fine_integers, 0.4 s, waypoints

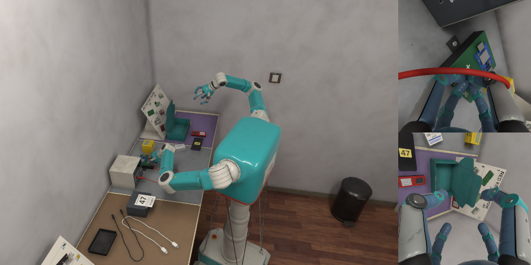R 481 -315 390, 66 12 -74, 73 -33 60, 69, tips 0 -42 123, 41 0 123, 0 41 123, -41 0 123. L 619 70 52, 66 0 -75, 63 53 56, 0, tips 0 10 123, 8 0 121, 0 -1 119, -14 0 123. Base. Camera -324 1164 1319, 38 -71 -59, -87 -49 2
48146,-31496,39038,21413,15853,9288,6913,0,-4152,12322,4115,0,12288,0,4101,12293,-4093,0,12302,61944,7044,5237,11976,21580,4531,0,0,960,12266,753,0,12118,0,-96,11855,-1407,0,12342,0,0,0

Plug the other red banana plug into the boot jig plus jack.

48283,-31501,38982,21421,15859,9278,6970,0,-4204,12310,4166,0,12265,0,4153,12271,-4128,0,12306,61977,7153,4074,12039,21687,4506,0,0,-443,11465,-1003,0,10964,0,1027,11099,949,0,10992,-1,2,4
